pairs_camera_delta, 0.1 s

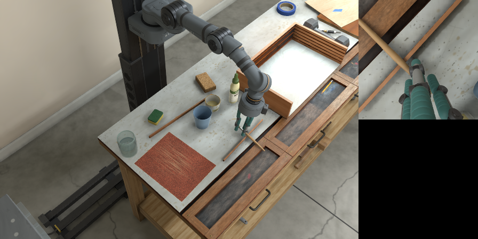R 283 45 1719, -12 65 75, -70 48 -53, 30. Base. Camera 1421, -3 -62 -79

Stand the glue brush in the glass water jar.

position x=+0 y=+0 z=+0 grip=-30 | base forward=+0 left=+0 turn_left=+0.0
